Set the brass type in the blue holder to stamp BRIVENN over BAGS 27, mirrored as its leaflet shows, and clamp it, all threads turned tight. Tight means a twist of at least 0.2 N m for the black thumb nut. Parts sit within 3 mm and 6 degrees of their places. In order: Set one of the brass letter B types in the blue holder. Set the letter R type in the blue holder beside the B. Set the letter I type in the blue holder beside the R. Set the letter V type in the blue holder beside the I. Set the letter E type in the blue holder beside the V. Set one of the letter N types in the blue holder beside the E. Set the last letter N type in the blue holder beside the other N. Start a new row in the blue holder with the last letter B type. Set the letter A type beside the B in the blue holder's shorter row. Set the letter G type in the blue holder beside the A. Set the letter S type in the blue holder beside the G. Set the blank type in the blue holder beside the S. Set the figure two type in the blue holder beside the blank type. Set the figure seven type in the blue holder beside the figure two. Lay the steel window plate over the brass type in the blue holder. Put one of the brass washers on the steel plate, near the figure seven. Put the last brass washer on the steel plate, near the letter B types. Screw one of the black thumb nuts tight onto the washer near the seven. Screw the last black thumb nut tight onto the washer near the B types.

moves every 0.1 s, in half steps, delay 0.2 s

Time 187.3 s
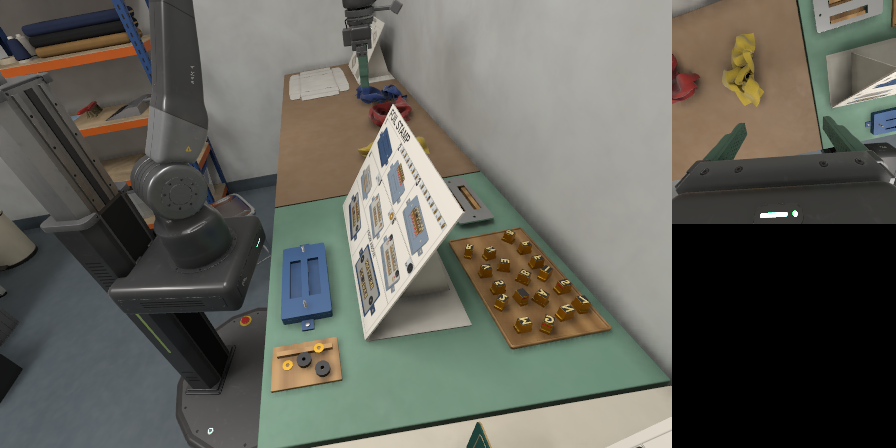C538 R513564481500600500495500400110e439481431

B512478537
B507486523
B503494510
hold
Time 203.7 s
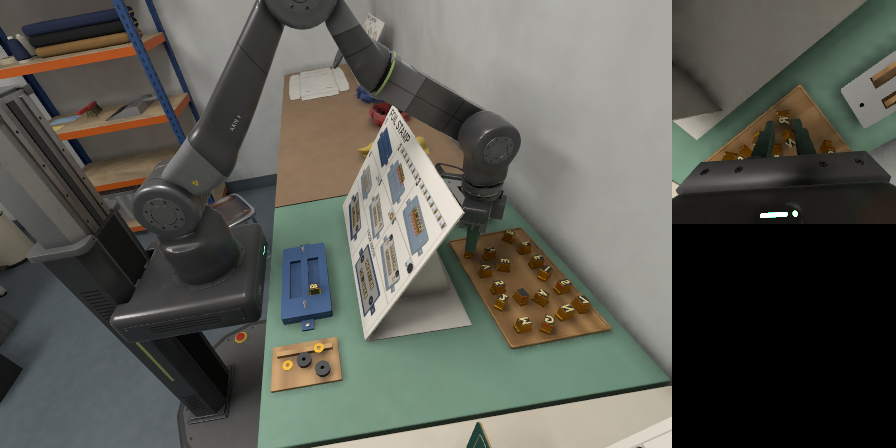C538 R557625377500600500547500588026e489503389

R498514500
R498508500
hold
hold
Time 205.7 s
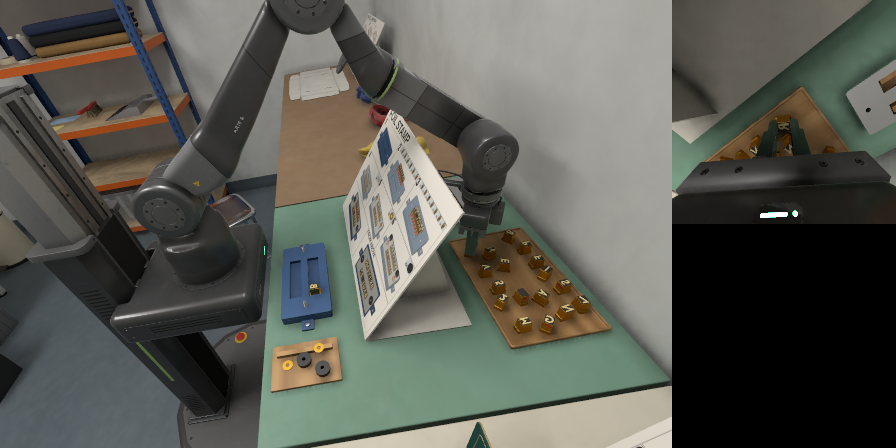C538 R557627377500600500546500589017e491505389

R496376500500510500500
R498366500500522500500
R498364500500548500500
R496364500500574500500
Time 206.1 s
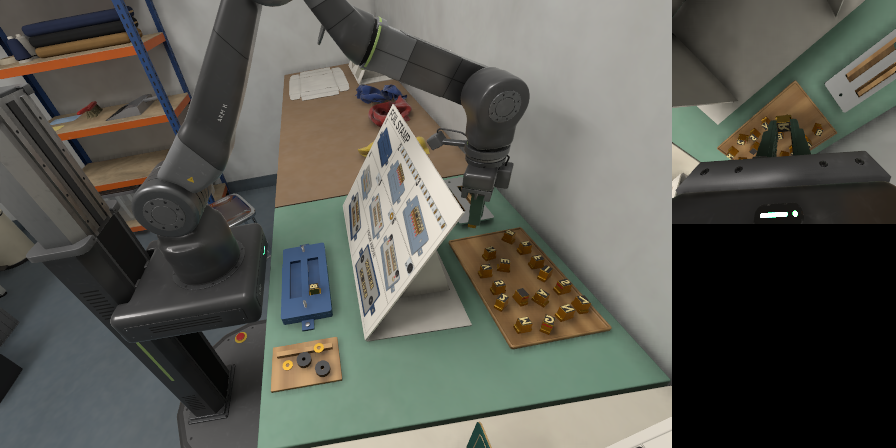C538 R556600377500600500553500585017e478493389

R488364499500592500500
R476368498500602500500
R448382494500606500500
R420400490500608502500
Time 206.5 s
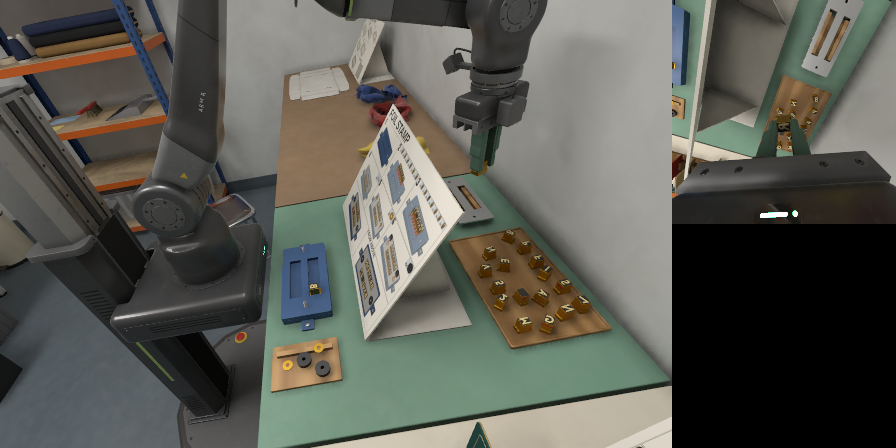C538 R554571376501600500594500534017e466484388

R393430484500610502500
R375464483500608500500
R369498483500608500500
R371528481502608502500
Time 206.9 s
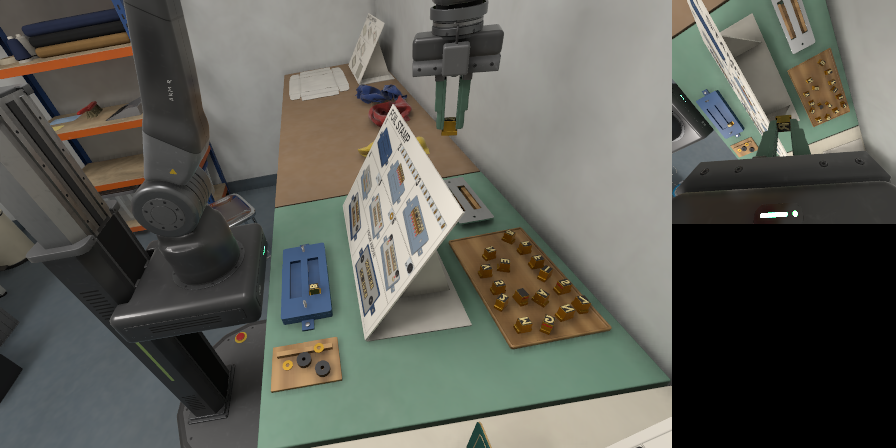C538 R536555374500600500593500464017e450477387

R381558482502608502500
R391580484500608502500
R405596487498608500500
R419606488500608500500
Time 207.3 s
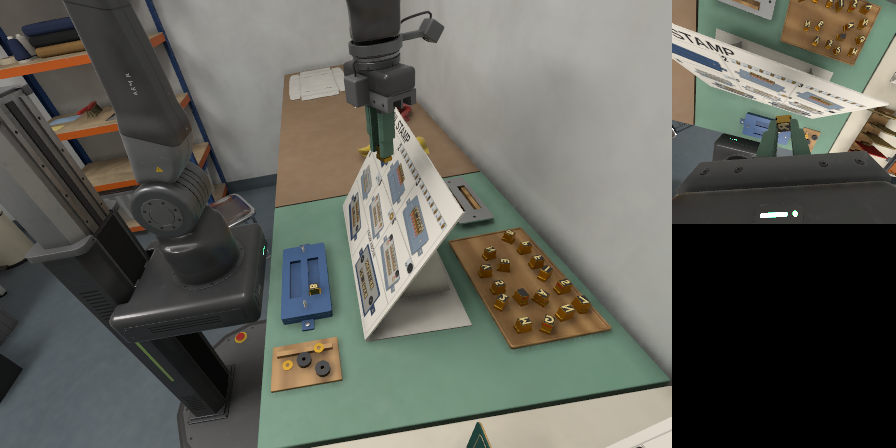C538 R509564370500600500537500407017e427471385

R428612491500608500500
R432616491500608500500
R434616491500608500500
R434614491500608500500
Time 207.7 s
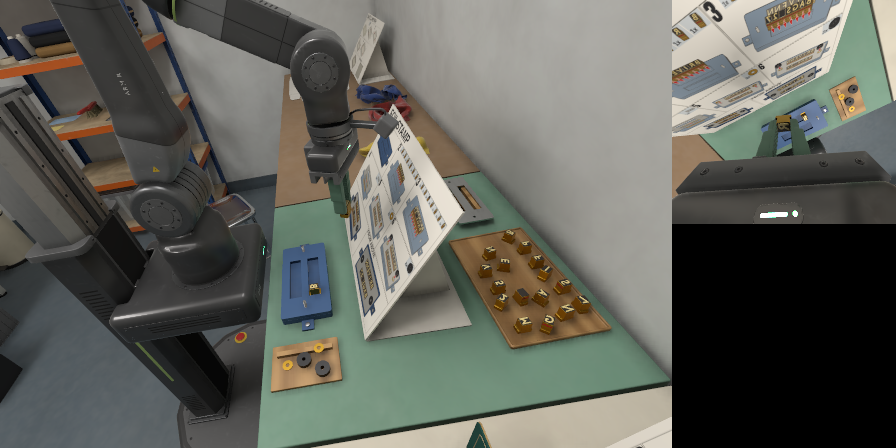C538 R492588368500600500458500409017e422470385

R436606492500600500500
R440594492500588500500
R454566493500566500500
R470540496500540500500
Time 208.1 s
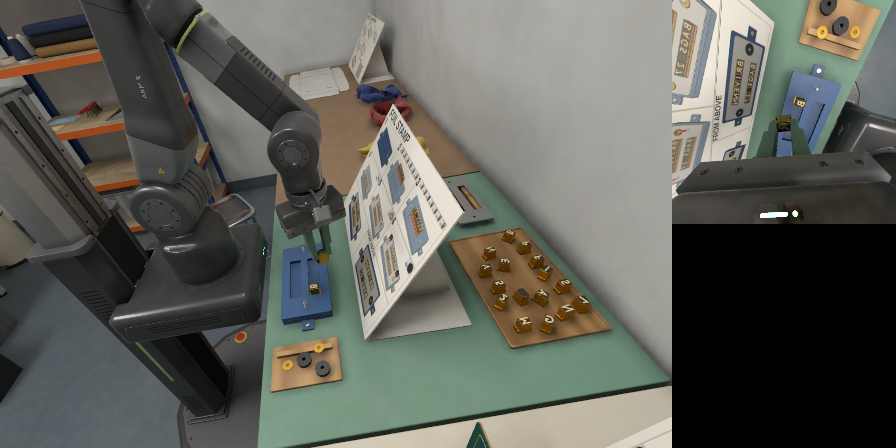C538 R478612366500600500406500465017e434472384

R486518499500518500500
R494504500498506500500
hold
hold
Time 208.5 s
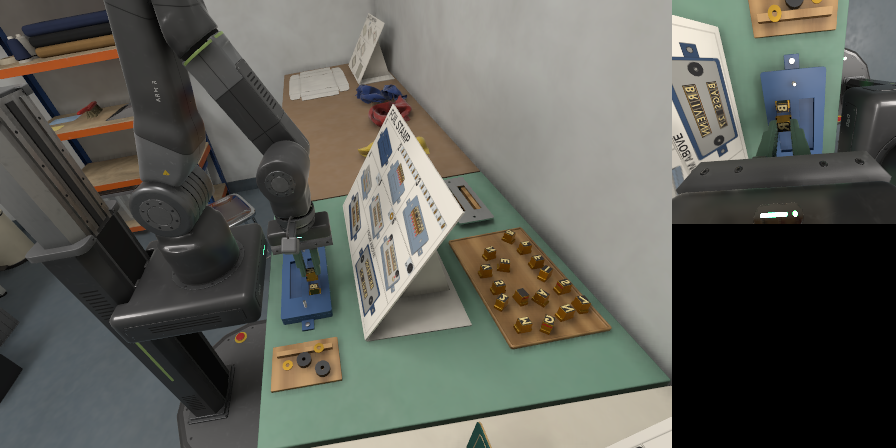C538 R473620365500600500400500491017e445475383

hold
hold
R502500500
hold
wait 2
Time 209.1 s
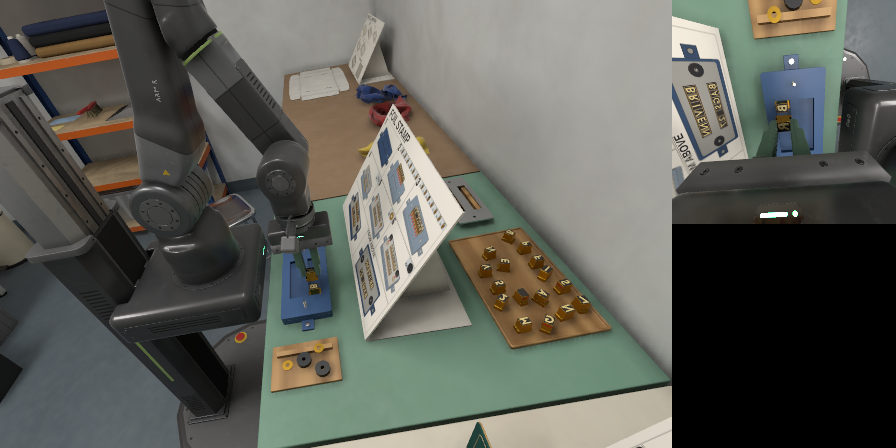C538 R473620365500600500400500491017e445475383

R500508500
R498518500
R498522498
R500520500
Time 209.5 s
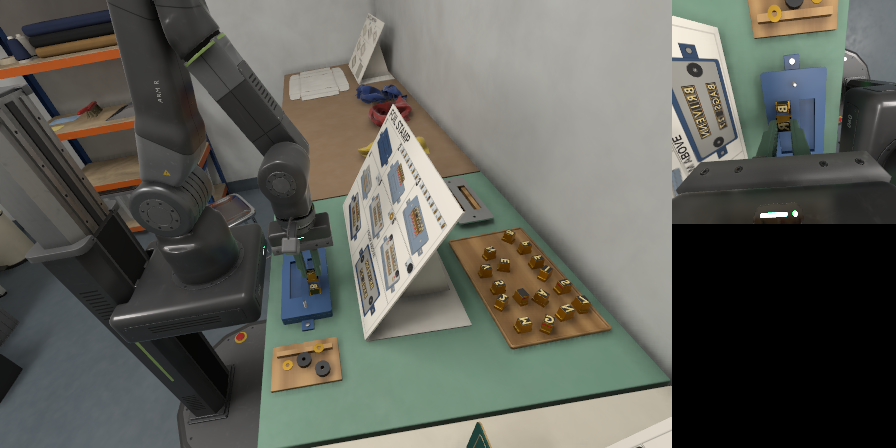C538 R473621365500600500400500491017e446475383

R500516500
R500512500
R498512498
R500512496
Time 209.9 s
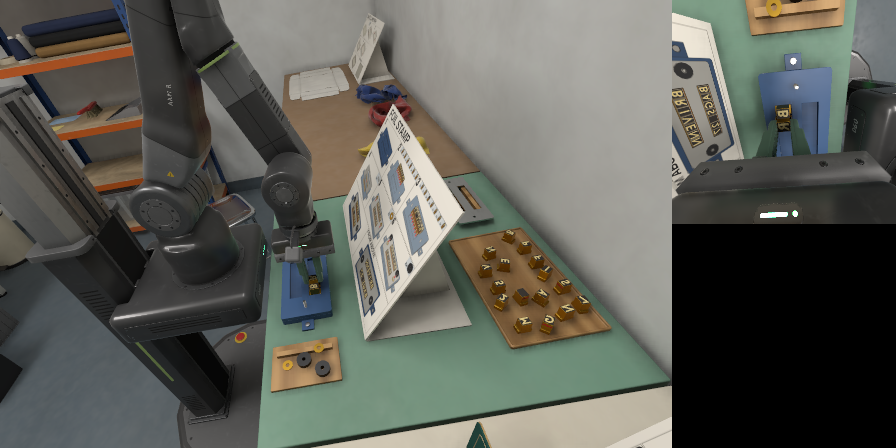C538 R473626365500600500400499491017e454478382

R500508496
hold
hold
R500500496500500500510
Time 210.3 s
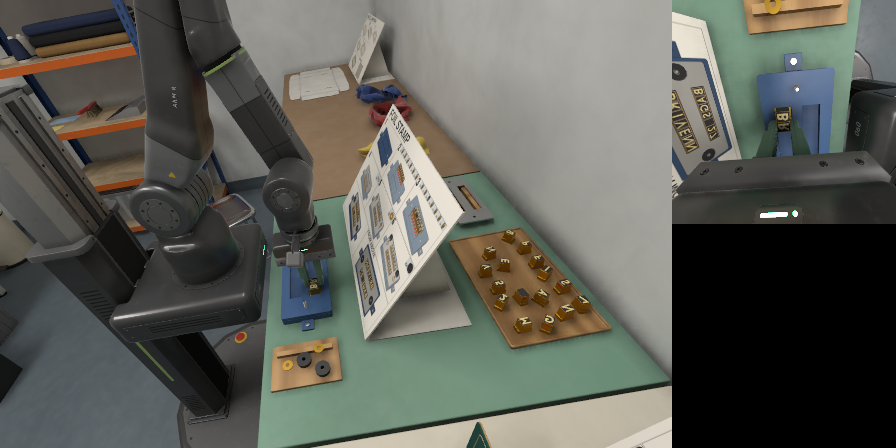C538 R473628364500600500400500491017e456480382

R500500496500500500507
hold
hold
hold
R500500500
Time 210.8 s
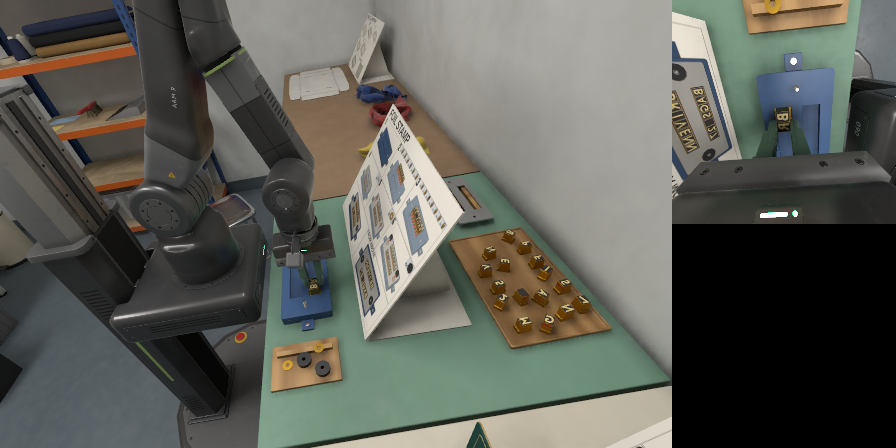C538 R473628364500600501400500491023e456480381

R500492502
R502476500
R512450499
R528422498500498500500
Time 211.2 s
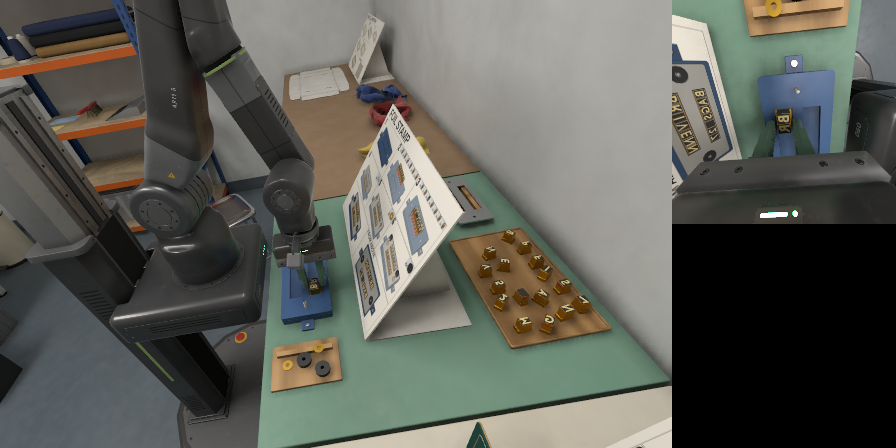C538 R473626364499600500400499491024e453478382

R542402499500496500520
R554392498500494500500
R563388494500492500500
R569388495500490500500
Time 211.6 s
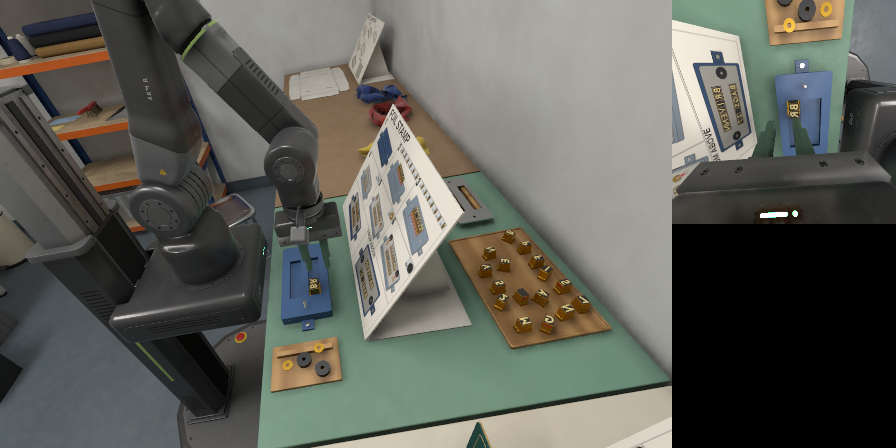C538 R479612363500600500401500490024e437473383

R573390495500490500500
R577392495500488500500
R579396493500488500500
R585400494500488500500
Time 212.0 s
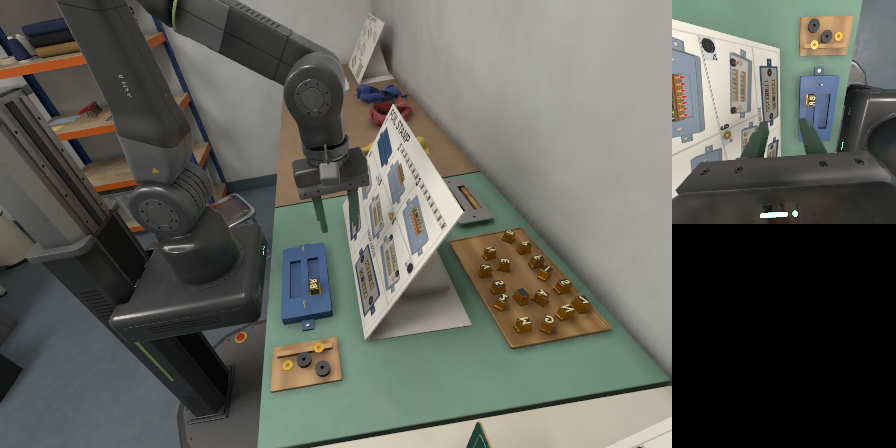C538 R493587362500600500401500483044e424470384

R591406494500488502500
R601416493500490500500
R611436492500490500500
R621458490500488500500
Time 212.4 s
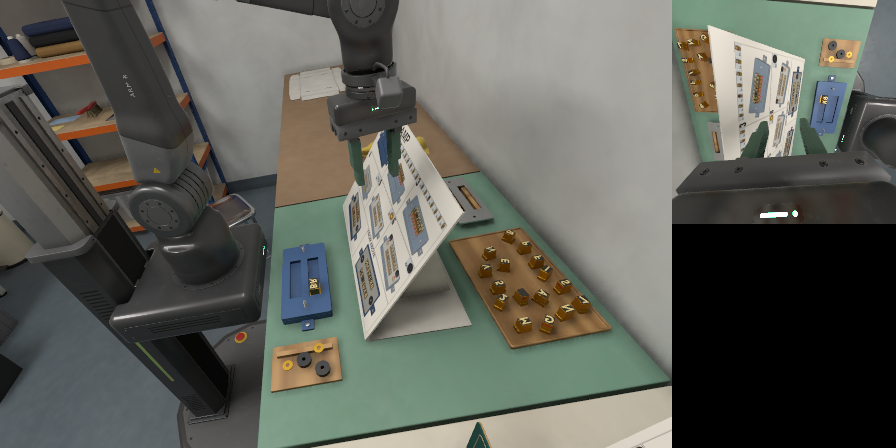C538 R511565361500600500403500474044e429471383

R625492491500488500500
R623530491500488500500
R613564492500488500500
R599586493500488498500
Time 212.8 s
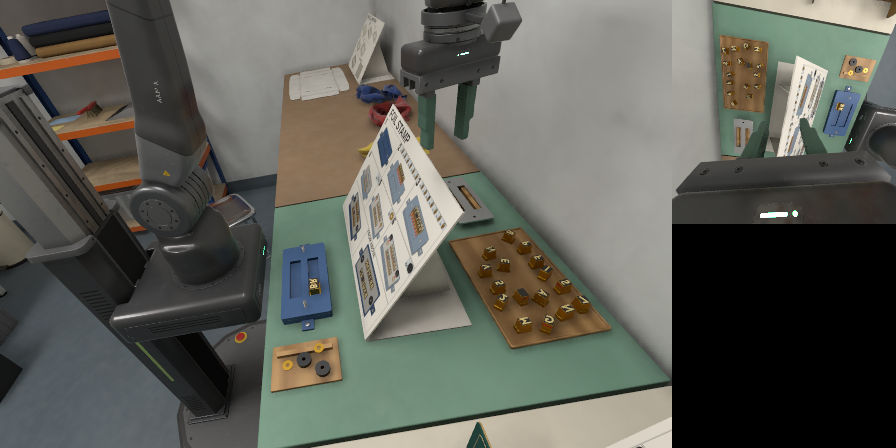C538 R537555359500600500406499467044e449477382

R585600494500488498500
R573612495500488498500
R565620494500488498500
R560622496500490498500
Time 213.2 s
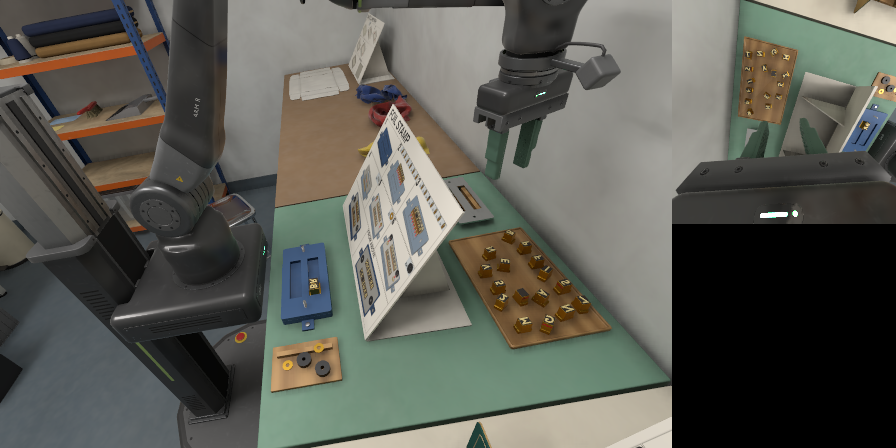C538 R559572357499600500409499458044e472489380

R556622496500490498500
R554622496500488498500
R552618496500488498500
R548612497500490498500
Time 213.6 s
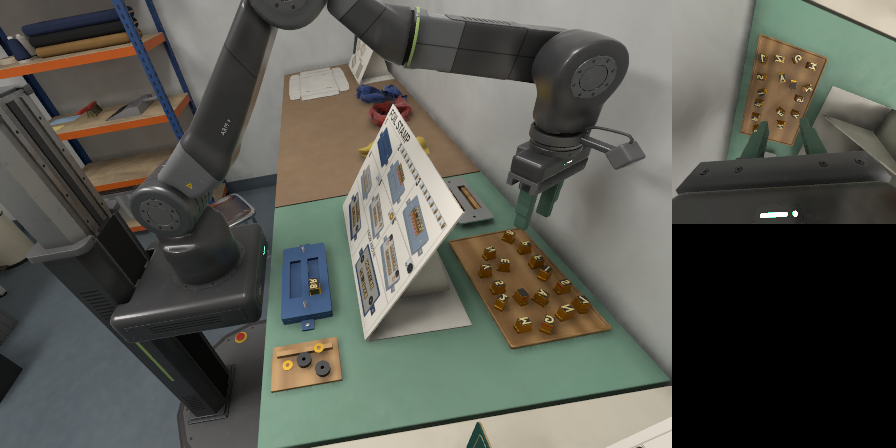C538 R572597356499600500413499451044e490503379

R536590497500492498500
R524562498
R512532499500498498500
R502514502
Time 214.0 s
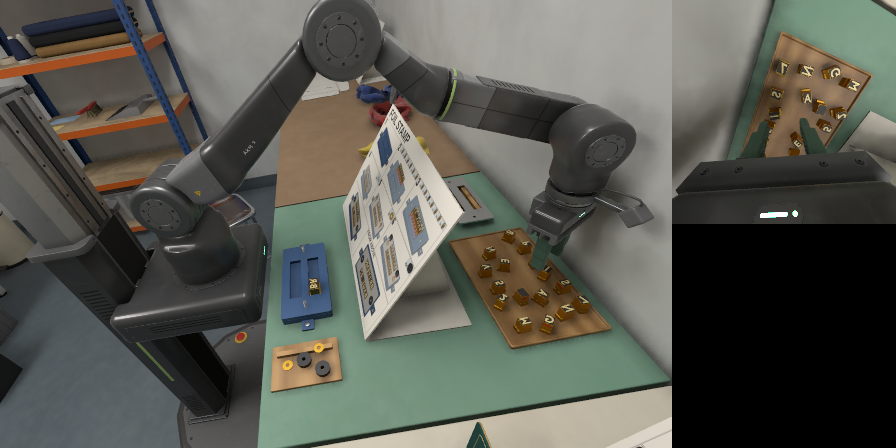C538 R583620355499600500417500444044e502520378

R500502502
hold
hold
hold
